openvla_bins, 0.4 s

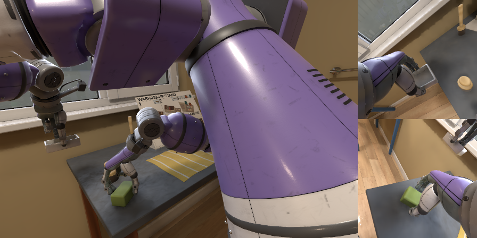R -166 209 513, 9 97 21, -98 4 21, 62, tips 15 9 124, 24 85 125, 7 86 125, -10 40 66. L -370 65 548, 8 97 21, 64 11 -76, 53, tips 15 -12 124, 23 -80 125, 6 -81 125, -10 -43 56. Base. Camera 329, -8 -97 -21

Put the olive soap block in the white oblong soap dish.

128 131 129 128 128 128 158 128 130 128 128 126 128 128 126 128 128 128 128 128 128 128 128 128 128 102 128 128 128 128 128 128 128 128 128 128 128 128 128 128 128
